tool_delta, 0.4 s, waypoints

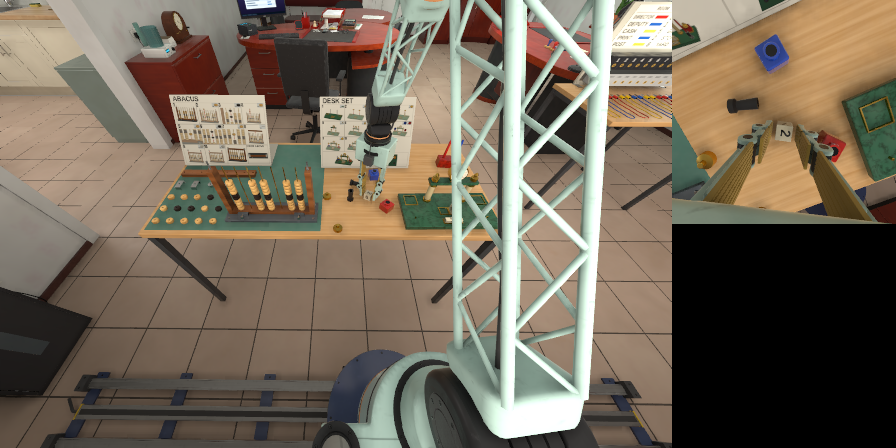R 138 650 683, 0 100 0, 85 0 -52, 46. Base. Camera 1447, 0 79 62, 100 0 0

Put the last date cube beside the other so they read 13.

R500500502500500500473 B500500500
